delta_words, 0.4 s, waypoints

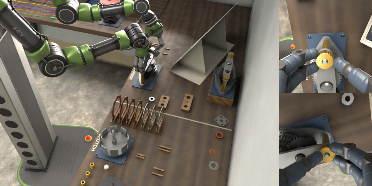R 7 916 1043, 0 100 -2, -50 -2 -87, 12, tips 0 -12 141, 12 14 145, -12 19 147. L 59 921 1198, -3 100 1, 89 3 -45, 21, tips 0 20 144, 12 -19 147, -12 -17 146. Base. Camera 1863, -1 72 69, 100 1 0

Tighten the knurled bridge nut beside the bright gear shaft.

R left 2 down 2 away 2 tipaway 0 open 26t500484504i500513502m500506500 L right 1 away 2 tipaway 0 open 12t500507500i500495500m500492500 B500500500
